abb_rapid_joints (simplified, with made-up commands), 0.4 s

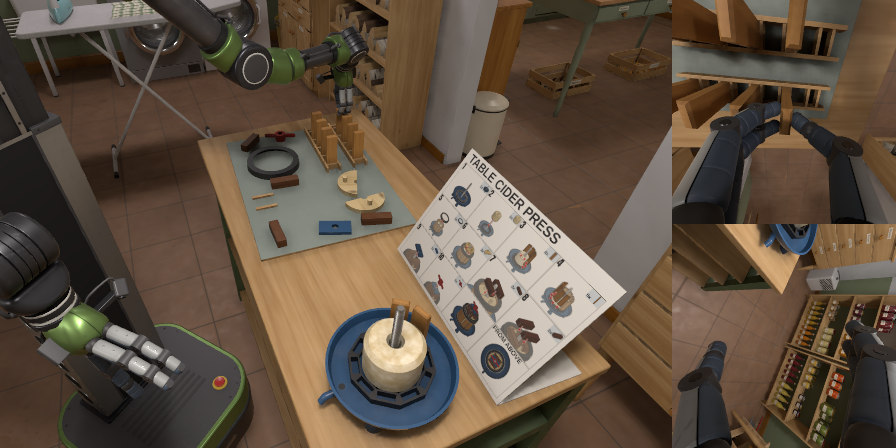R joints -8 -17 133 0 -106 0, 458 -169 220, 76 10 -64, 63 9 77, 126, tips 0 -75 146, 12 74 147, -12 74 147. L joints 71 34 55 -38 -75 -108, 216 823 115, 0 0 -100, -74 67 0, 7, tips 0 14 145, 12 -10 147, -12 -10 147. Torso joints 748. Base. Camera 818 -306 773, -36 65 -67, 87 49 1
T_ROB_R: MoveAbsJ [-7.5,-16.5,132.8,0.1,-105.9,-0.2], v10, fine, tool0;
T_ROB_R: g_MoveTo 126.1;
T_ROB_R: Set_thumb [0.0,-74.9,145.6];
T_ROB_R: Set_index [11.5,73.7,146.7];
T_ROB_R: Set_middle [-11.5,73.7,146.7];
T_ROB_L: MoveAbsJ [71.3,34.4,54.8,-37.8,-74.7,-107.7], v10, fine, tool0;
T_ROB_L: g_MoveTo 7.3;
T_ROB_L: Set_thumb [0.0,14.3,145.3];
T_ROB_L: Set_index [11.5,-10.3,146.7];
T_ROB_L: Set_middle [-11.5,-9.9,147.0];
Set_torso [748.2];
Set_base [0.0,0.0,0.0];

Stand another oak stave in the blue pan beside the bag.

T_ROB_R: MoveAbsJ [-7.5,-16.6,132.8,0.1,-105.8,-0.2], v10, fine, tool0;
T_ROB_R: Set_thumb [0.0,-74.8,145.6];
T_ROB_R: Set_index [11.5,73.6,146.8];
T_ROB_R: Set_middle [-11.5,73.6,146.8];
T_ROB_L: MoveAbsJ [71.3,33.9,59.7,-37.2,-78.3,-110.5], v50, fine, tool0;
T_ROB_L: g_MoveTo 0.0;
T_ROB_L: Set_thumb [0.0,-18.7,124.8];
T_ROB_L: Set_index [11.5,13.3,133.1];
T_ROB_L: Set_middle [-11.5,15.0,132.6];
Set_base [-0.2,0.1,0.0];
